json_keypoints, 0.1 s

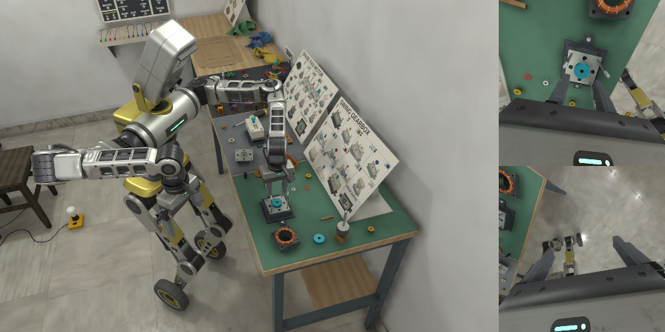R 380 -309 293, 0 0 -100, 0 -100 0, 110. L 481 55 108, 0 0 -100, -70 -71 0, 44. Base. Camera 890 -758 1055, -40 63 -67, 86 50 -5
{"right": {"points": [379.8, -308.8, 412.8, 379.9, -243.9, 292.8, 379.8, -373.9, 292.8]}, "left": {"points": [480.8, 54.6, 228.3, 458.3, 31.8, 108.3, 503.5, 77.6, 108.4]}, "base": [0.0, 0.0, 0.000]}

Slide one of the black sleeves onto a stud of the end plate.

{"left": {"points": [474.7, 57.4, 278.3, 451.8, 34.8, 158.4, 496.9, 80.5, 158.3]}, "base": [0.0, -0.1, 0.000]}
